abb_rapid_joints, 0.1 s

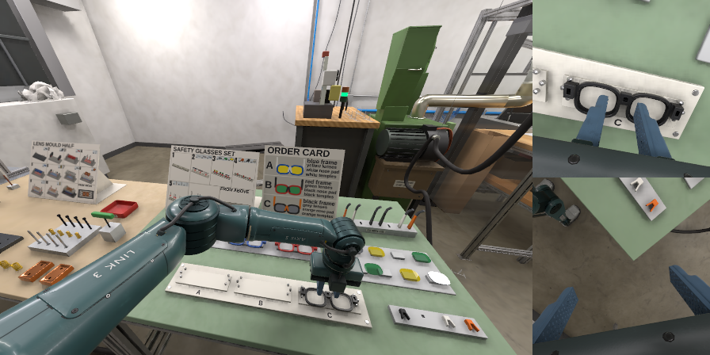R joints 64 119 -68 122 -79 82 -52, 233 -500 190, 2 2 -100, 84 -54 1, 110. L joints 80 -10 -100 73 -97 79 -100, 390 -140 47, 0 -1 -100, -9 -100 1, 32. Torso joints 473. Base. Head 4 30. Camera 119 6 546, 86 6 -50, 7 -100 0
T_ROB_R: MoveAbsJ [64.3,119.2,-68.2,122.4,-79.3,81.7,-52.3], vmax, fine, tool0;
T_ROB_R: g_MoveTo 110.0;
T_ROB_L: MoveAbsJ [80.4,-10.5,-100.3,73.3,-96.6,78.7,-99.6], vmax, fine, tool0;
T_ROB_L: g_MoveTo 32.4;
Set_torso [472.5];
Set_base [0.0,0.0,0.0];
Set_head [4.0,29.9];

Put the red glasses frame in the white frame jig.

T_ROB_L: MoveAbsJ [82.2,-8.3,-98.5,69.8,-94.5,80.0,-105.8], vmax, fine, tool0;
T_ROB_L: g_MoveTo 36.4;
